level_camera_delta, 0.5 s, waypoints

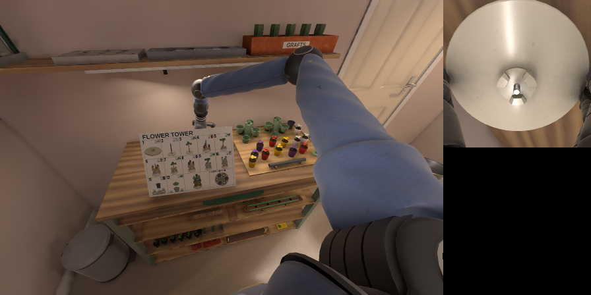R -137 597 793, -11 98 15, -18 13 -98, 152, tips 0 -103 170, 15 102 172, -15 101 172. Base. Head -25 39. Camera 647, 0 64 77, 100 0 0

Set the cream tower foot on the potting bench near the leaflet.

R419484471506515507500t500524510i500483507m500482507 B500500500 E501500
